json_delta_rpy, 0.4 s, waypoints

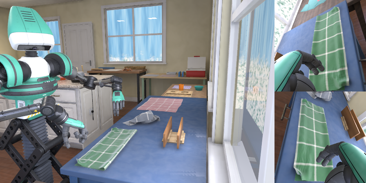R 438 -232 934, -1 0 -100, 42 91 0, 49, tips 15 15 124, 24 79 125, 6 79 125, -10 40 66, -21 39 59. L 437 215 935, 0 0 -100, -43 90 0, 48, tips 15 -15 124, 24 -78 126, 6 -79 125, -10 -40 66, -21 -39 59. Base. Camera 968 -935 1329, -31 93 -20, 95 31 -3

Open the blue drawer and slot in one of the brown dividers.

{"right": {"position": {"x": -0.1, "y": -0.9, "z": 7.0}, "rotation": {"roll": 0.0, "pitch": 0.2, "yaw": 0.0}, "thumb": {"thumb_x": 0.1, "thumb_y": 0.1, "thumb_z": 0.0}, "index": {"index_x": 0.7, "index_y": 0.1, "index_z": 0.0}, "middle": {"middle_x": -0.3, "middle_y": 0.5, "middle_z": -0.4}, "ring": {"ring_x": -0.1, "ring_y": 0.0, "ring_z": -0.6}, "little": {"little_x": 0.7, "little_y": -0.6, "little_z": -0.1}}, "left": {"position": {"x": 0.2, "y": 1.1, "z": 7.4}, "rotation": {"roll": 0.0, "pitch": 0.2, "yaw": 0.0}, "thumb": {"thumb_x": -0.1, "thumb_y": -0.1, "thumb_z": 0.0}, "index": {"index_x": -0.5, "index_y": -0.1, "index_z": -0.3}, "ring": {"ring_x": -0.1, "ring_y": -0.3, "ring_z": -0.5}, "little": {"little_x": 0.6, "little_y": -0.4, "little_z": -0.2}}, "base": {"forward": 0.0, "left": 0.2, "turn_left": 0.0}}
